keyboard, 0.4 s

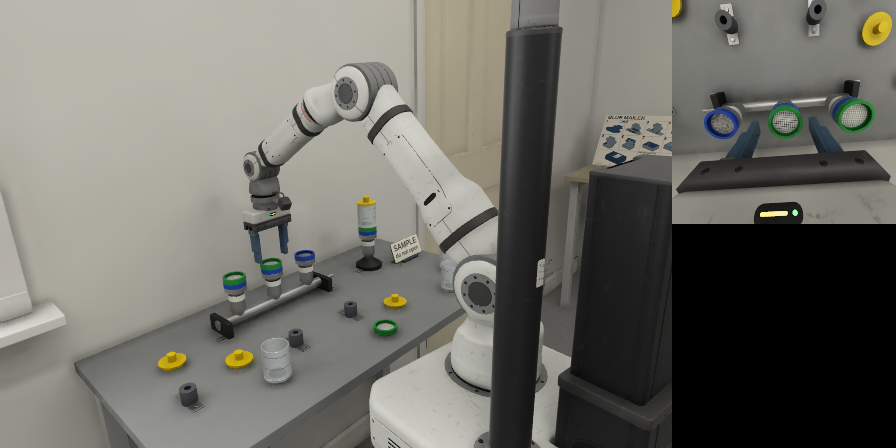R -187 429 1142, 1 100 0, -72 0 -70, 70. Base. Camera 585, -2 30 95, 100 6 0

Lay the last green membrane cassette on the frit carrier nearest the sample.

> d67 f6 s35
